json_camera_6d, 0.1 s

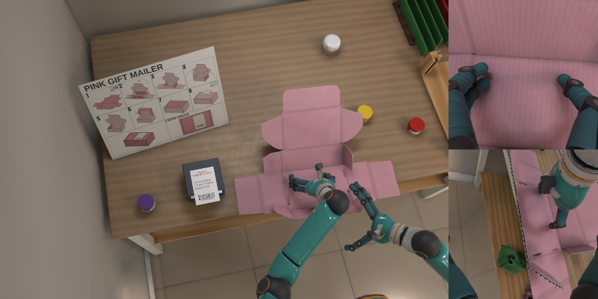R 377 204 1269, -70 -21 68, 3 -96 -26, 126, tips 0 -102 126, 12 101 130, -12 102 129. L 281 94 1374, -13 -22 97, 99 -13 10, 97, tips 0 57 145, 12 -56 147, -12 -57 146. Base. Camera 2146, 0 -34 -94
{"right": {"position": [0.377, 0.204, 1.269], "rotation": [-0.716, 0.163, -0.679, 0.031, -0.964, -0.265], "gripper": 0.126, "thumb": [0.000, -0.102, 0.126], "index": [0.012, 0.101, 0.130], "middle": [-0.012, 0.102, 0.129]}, "left": {"position": [0.281, 0.094, 1.374], "rotation": [-0.098, -0.966, -0.238, 0.987, -0.125, 0.101], "gripper": 0.097, "thumb": [0.000, 0.057, 0.145], "index": [0.012, -0.056, 0.147], "middle": [-0.012, -0.057, 0.146]}, "base": [0.000, 0.000, 0.000]}

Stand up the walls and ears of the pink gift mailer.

{"right": {"position": [0.384, 0.204, 1.260], "rotation": [-0.659, 0.186, -0.729, 0.002, -0.968, -0.249], "gripper": 0.126, "thumb": [0.000, -0.102, 0.126], "index": [0.012, 0.103, 0.128], "middle": [-0.012, 0.102, 0.129]}, "left": {"position": [0.280, 0.100, 1.390], "rotation": [-0.100, -0.970, -0.220, 0.986, -0.126, 0.105], "gripper": 0.093, "thumb": [0.000, 0.059, 0.146], "index": [0.012, -0.056, 0.147], "middle": [-0.012, -0.046, 0.148]}, "base": [0.000, 0.000, 0.000]}
